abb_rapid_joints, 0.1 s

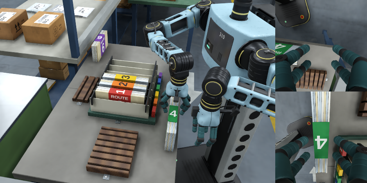R joints 77 -8 -83 91 77 -99 120, 323 131 118, 0 -1 -100, 92 -38 0, 48, tips 19 -32 131, 19 32 131, -19 32 131, -19 -32 131. L joints 78 99 -69 138 -82 95 115, 309 343 181, 0 0 -100, 25 97 0, 43, tips 19 30 131, 19 -30 131, -19 -29 131, -19 30 132. Torso joints 734. Base. Camera 653 842 811, -19 -76 -62, -98 22 2
T_ROB_R: MoveAbsJ [76.7,-7.6,-83.4,91.2,77.1,-98.8,119.6], vmax, fine, tool0;
T_ROB_R: g_MoveTo 47.7;
T_ROB_R: Set_thumb [18.6,-31.9,130.8];
T_ROB_R: Set_index [18.6,32.0,130.7];
T_ROB_R: Set_middle [-18.6,31.9,130.9];
T_ROB_R: Set_ring [-18.6,-31.8,130.9];
T_ROB_L: MoveAbsJ [78.5,99.3,-69.0,137.8,-81.7,95.0,114.6], vmax, fine, tool0;
T_ROB_L: g_MoveTo 43.0;
T_ROB_L: Set_thumb [18.5,29.5,131.3];
T_ROB_L: Set_index [18.6,-29.7,130.9];
T_ROB_L: Set_middle [-18.6,-29.4,131.3];
T_ROB_L: Set_ring [-18.6,29.9,131.5];
Set_torso [734.4];
Set_base [0.0,0.0,0.0];

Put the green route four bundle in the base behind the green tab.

T_ROB_R: MoveAbsJ [75.5,-6.6,-84.9,92.2,75.4,-97.1,119.8], vmax, fine, tool0;
T_ROB_R: g_MoveTo 48.1;
T_ROB_R: Set_thumb [18.6,-31.5,130.8];
T_ROB_R: Set_index [18.6,32.3,130.8];
T_ROB_R: Set_middle [-18.6,32.0,130.9];
T_ROB_R: Set_ring [-18.6,-32.1,131.0];
T_ROB_L: g_MoveTo 43.5;
T_ROB_L: Set_thumb [18.5,29.7,131.3];
T_ROB_L: Set_index [18.6,-30.3,130.9];
T_ROB_L: Set_ring [-18.6,30.0,131.5];
Set_base [0.0,0.1,0.0];
